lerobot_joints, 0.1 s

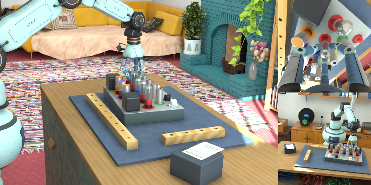R joints -17 48 64 -2 63 23, 610 183 133, 1 -1 -100, 100 -9 1, 25, tips 0 -19 146, 19 11 146, -17 11 147. Torso joints 311. Base. Camera -72 -1504 646, 37 88 -31, 92 -38 1
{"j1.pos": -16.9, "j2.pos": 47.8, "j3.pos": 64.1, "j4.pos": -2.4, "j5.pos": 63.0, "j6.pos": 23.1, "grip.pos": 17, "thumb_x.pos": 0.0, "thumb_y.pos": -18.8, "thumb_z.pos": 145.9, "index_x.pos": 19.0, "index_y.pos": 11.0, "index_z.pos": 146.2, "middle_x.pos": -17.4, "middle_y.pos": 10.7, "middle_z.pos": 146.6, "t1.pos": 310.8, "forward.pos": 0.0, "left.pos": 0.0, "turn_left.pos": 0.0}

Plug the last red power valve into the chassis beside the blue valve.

{"j1.pos": -16.9, "j2.pos": 47.7, "j3.pos": 64.0, "j4.pos": -2.4, "j5.pos": 63.2, "j6.pos": 23.1, "grip.pos": 22, "thumb_x.pos": 0.0, "thumb_y.pos": -22.8, "thumb_z.pos": 144.9, "index_x.pos": 22.0, "index_y.pos": 13.0, "index_z.pos": 145.2, "middle_x.pos": -20.4, "middle_y.pos": 12.7, "middle_z.pos": 145.6, "t1.pos": 310.9, "forward.pos": 0.0, "left.pos": 0.0, "turn_left.pos": 0.0}
